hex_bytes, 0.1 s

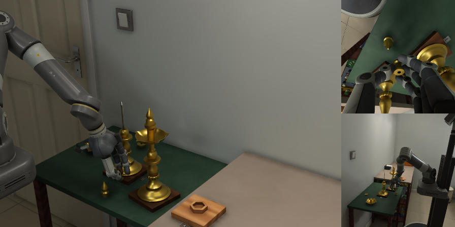R -214 921 1546, 30 95 11, 4 -12 99, 13, tips 0 -18 175, 30 8 177, 0 19 178, -30 3 177. Base. Camera 1002, -1 41 91, 100 3 0

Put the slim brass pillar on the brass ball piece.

7B284D6F27E280B7A7FF080080C7F88008008008007F27F98007F27FA800800800
